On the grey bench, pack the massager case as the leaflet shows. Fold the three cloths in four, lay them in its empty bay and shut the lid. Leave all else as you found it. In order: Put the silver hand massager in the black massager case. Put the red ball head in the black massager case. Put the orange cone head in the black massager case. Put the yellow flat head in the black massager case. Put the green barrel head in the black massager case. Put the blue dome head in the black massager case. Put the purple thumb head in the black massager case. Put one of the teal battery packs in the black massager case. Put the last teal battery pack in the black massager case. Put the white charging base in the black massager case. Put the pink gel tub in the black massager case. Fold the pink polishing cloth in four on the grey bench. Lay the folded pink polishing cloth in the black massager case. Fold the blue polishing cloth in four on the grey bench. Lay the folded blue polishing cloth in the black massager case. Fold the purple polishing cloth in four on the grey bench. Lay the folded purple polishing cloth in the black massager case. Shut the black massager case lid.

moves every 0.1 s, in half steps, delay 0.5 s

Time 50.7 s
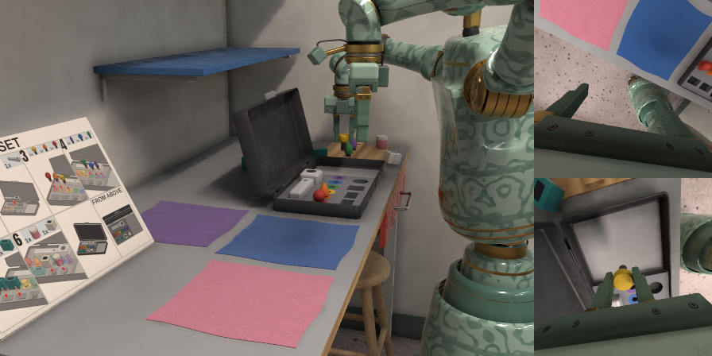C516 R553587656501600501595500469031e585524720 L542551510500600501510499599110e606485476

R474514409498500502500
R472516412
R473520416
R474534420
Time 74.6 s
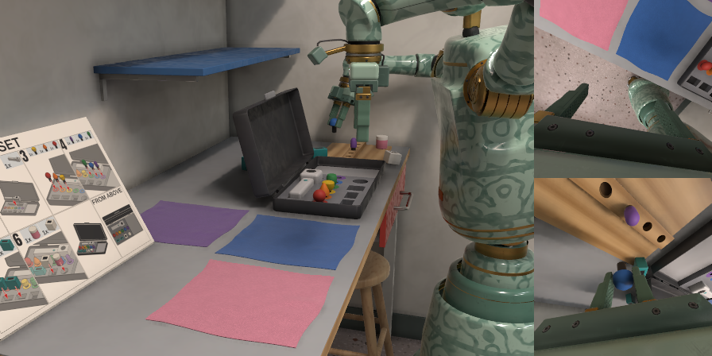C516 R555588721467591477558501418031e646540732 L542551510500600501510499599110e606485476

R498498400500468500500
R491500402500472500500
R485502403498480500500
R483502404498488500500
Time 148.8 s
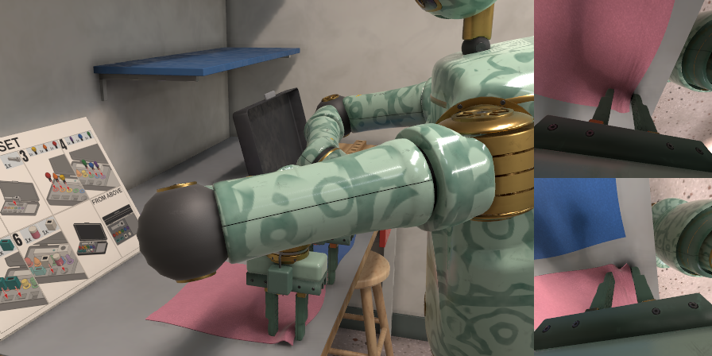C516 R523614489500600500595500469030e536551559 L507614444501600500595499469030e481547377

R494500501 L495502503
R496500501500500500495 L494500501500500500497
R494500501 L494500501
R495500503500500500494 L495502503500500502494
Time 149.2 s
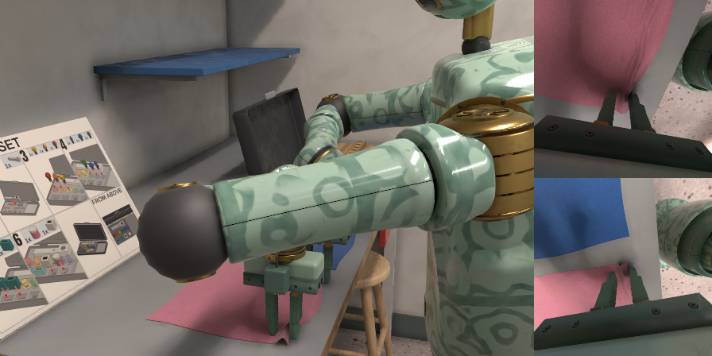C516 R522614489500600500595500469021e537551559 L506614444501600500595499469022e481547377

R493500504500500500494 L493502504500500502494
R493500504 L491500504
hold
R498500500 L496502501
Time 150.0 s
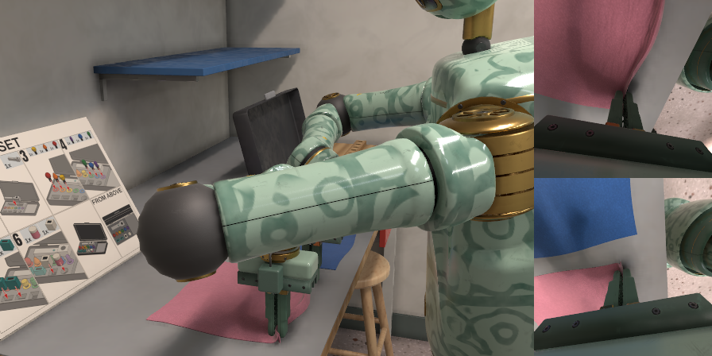C516 R519614490500600500595500469003e537550560 L503614445500600500595500469004e481546377

hold
R494486501 L494486501
R491470504 L489470504
R487462505 L487464505500500500495
R485464505 L485464505
R479466508 L481466506
R475468509 L477468509
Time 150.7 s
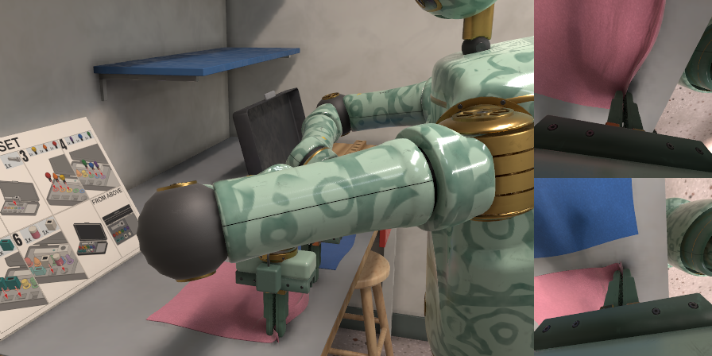C516 R519614490500600500595500469003e536549560 L503614445500600500595500469003e481546377

R471470510 L473470509
R469474510 L471472510
R468476513 L468476513
R466480513 L466480513
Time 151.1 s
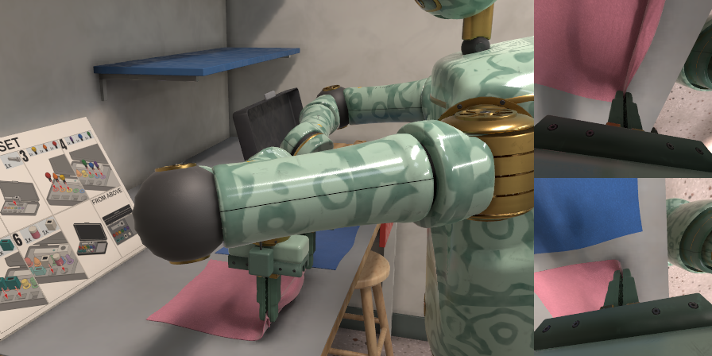C516 R515606491500600500595500469003e536544560 L499606446500600500595500469002e480540377

R464484513 L466484513
R464488513 L464488513
R462492514 L464494513
R460496516 L462496514
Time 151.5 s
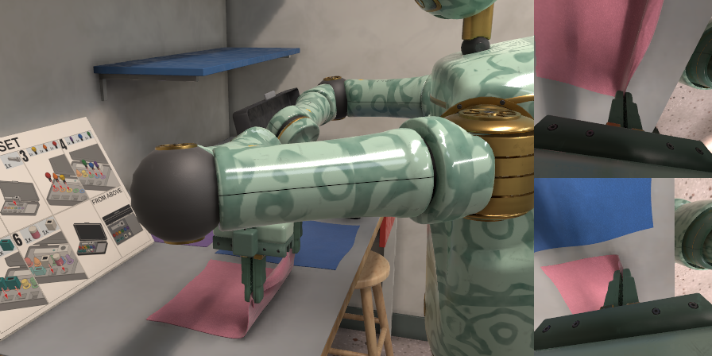C516 R509600494500600500595500469003e536540561 L493600448500600500595500469002e480536378

R462502516 L462500512
R464506513 L464506511
R464510513 L466510513
R466512513 L466514513
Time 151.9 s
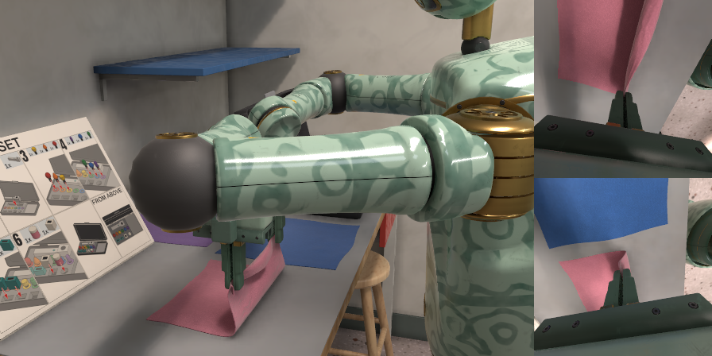C516 R501597497500600500595500469003e535537560 L485597452500600500595500469002e479535380

R468516513e495516493 L467518511
R470520512 L471520510
R472524512 L473522509
R475526509 L475526509
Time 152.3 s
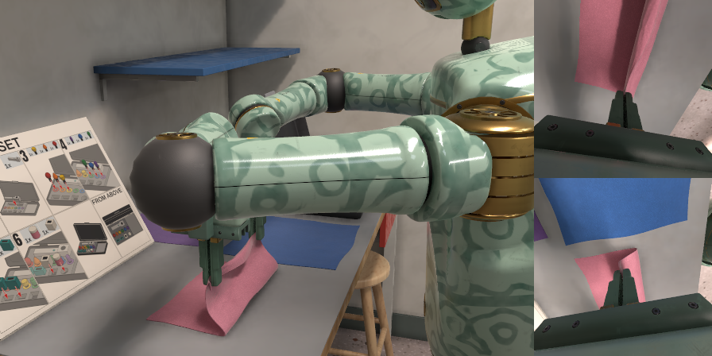C516 R492597500500600500595500469003e534537558 L477597454500600500595500469002e479536383

R479528508 L479528508
R483532507 L483532505
R487532505 L487532505
R489530504 L490532502
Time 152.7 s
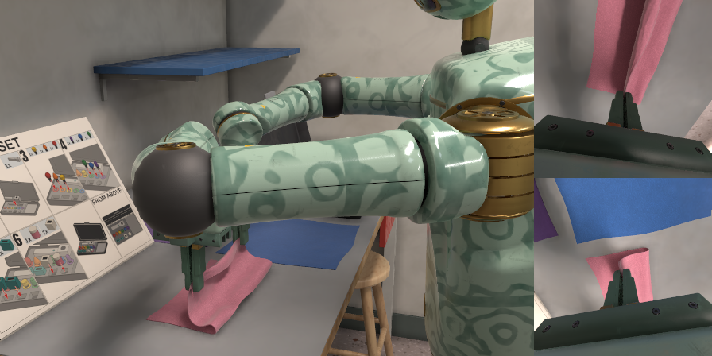C516 R485602502500600500595500469003e532540557 L470602457500600500595500469002e479540386

R495520503 L494518501
hold
hold
hold
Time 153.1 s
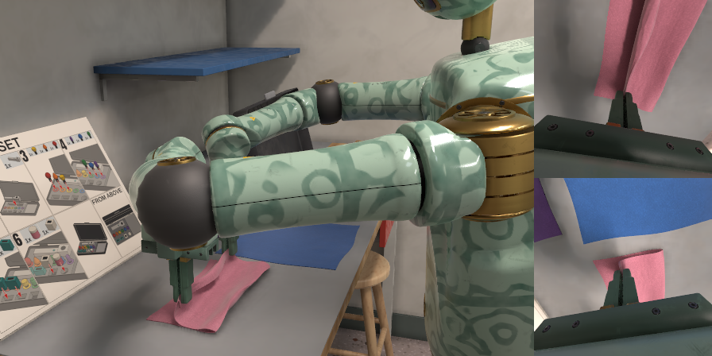C516 R480608504500600500595500469003e531544554 L465609459500600500595500469002e479545388

hold
hold
R502498500 L502498498
hold
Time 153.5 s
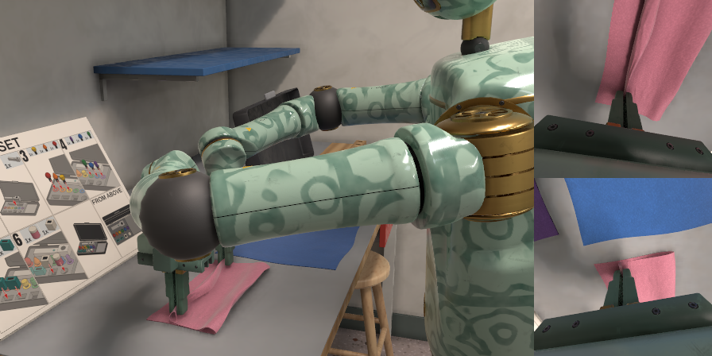C516 R479612505500600500595500469003e531545554 L464612459500600500595500469002e479546389

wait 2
R496498503500500500512 L496498501500500500513
R491496504500500500528 L491498504500500500528
R485494505 L487496505
R485494505500500500515 L485494505500500500516
R483494505 L483492505
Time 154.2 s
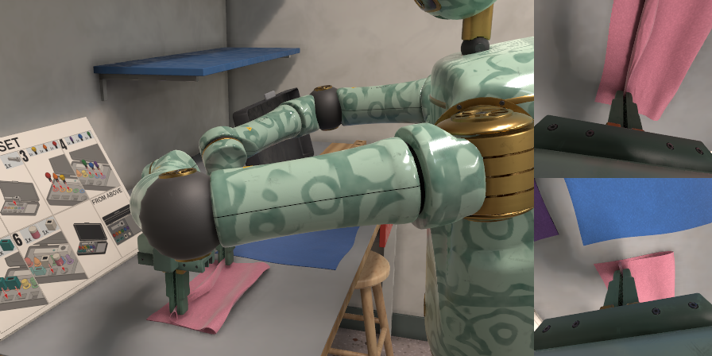C516 R479612505500600500595500469003e531545554 L464612459500600501595500469002e479546389

R483492505500500502509 L483492505500500500508
R485488505 L485488505
R491488504 L489488504
R496492501 L494492501
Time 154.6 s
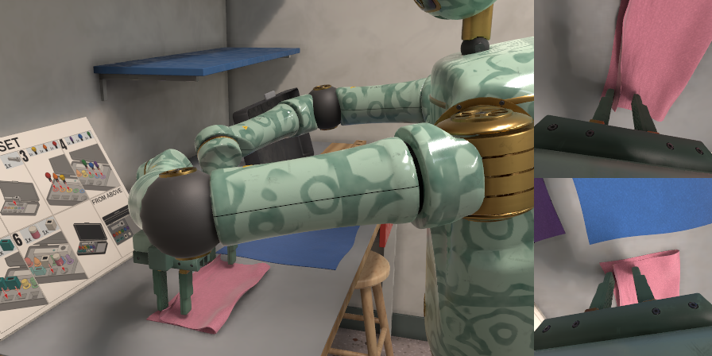C516 R476611506500600500595500469046e530545553 L461611460500600501595500469047e479546390

L500496500
R500498500
hold
R500500500 L498500500
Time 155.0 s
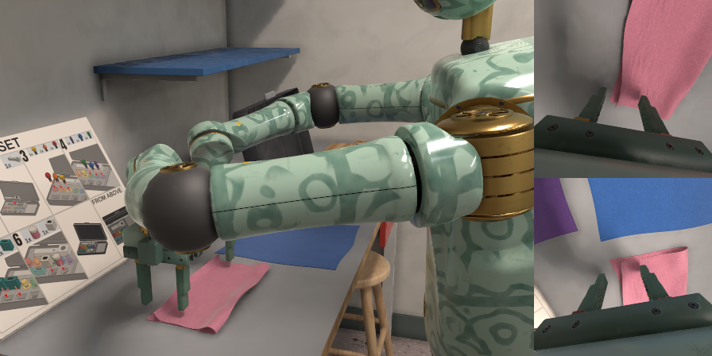C516 R473609507500600500595500469055e529543552 L457609461500600500595500469055e479545392

R491508504 L488508502
R479516508 L481516506
R475516509 L477516509
R477512507 L475512509
R481508506 L479508506
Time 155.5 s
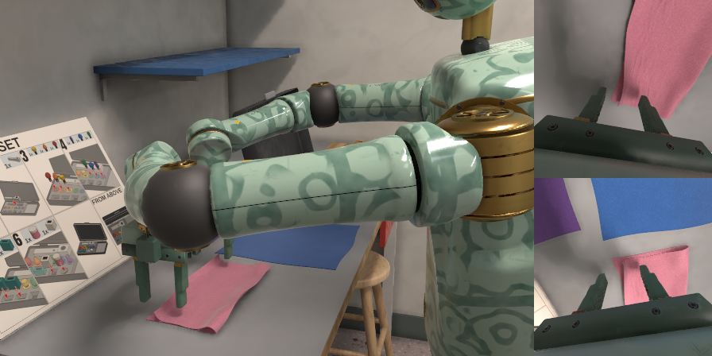C516 R472609507500600500595500469055e529543552 L457609461500600501595500469055e479545392

R483506505 L485506505
L490504502
R498498500 L498498500
R500482500 L502480500
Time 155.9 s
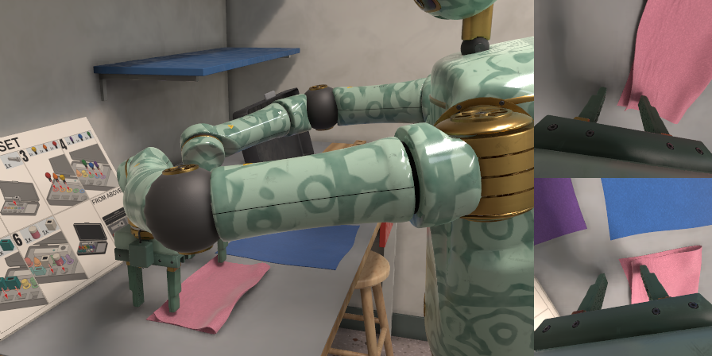C516 R468612508500600500595500469055e527545548 L453612463501600501595500469055e479548396

R500468500 L500468500
R502474500 L500476500
hold
hold
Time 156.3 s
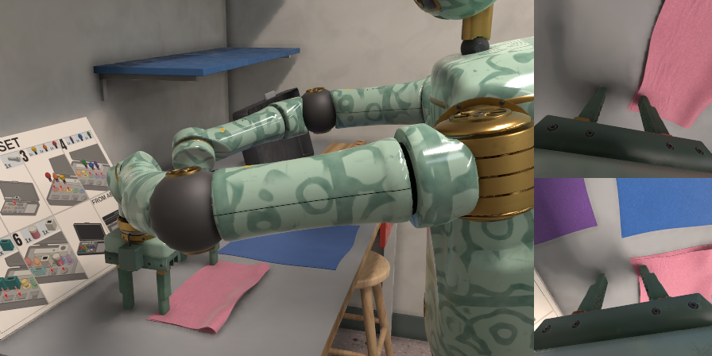C516 R465613509500600500595500469055e526545547 L450613464501600501595500469055e479548398

hold
R508488498500486500500 L511480485
R513480495500472500500 L521462471500500500497
R515476495500466500500 L526458464
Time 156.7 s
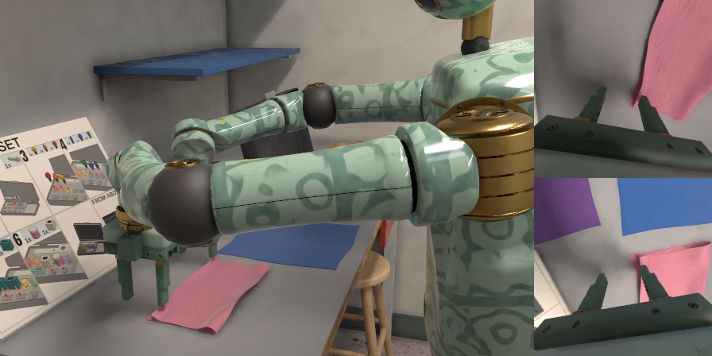C516 R465609509499600500595500469055e526543547 L450609464500600501595500469055e479546397

R517480495500464500497 L526462464500500500497
R516482497500466500500 L526464464
R516484497500468498500 L528466466
R515486495502466498500 L530472465
